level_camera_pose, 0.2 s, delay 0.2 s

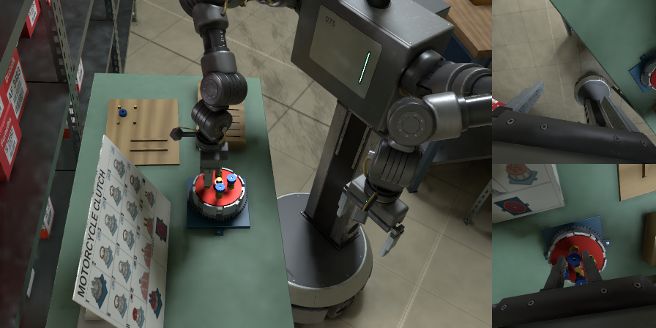R -2 1030 874, 0 100 0, -6 0 100, 31. L 323 858 609, 0 100 0, -62 0 78, 110. Camera 1151, 7 74 67, 100 -9 0
R499757469500600500494500600031 L581715402500600500438500578110

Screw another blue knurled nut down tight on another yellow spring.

R499758469500600500413500550031
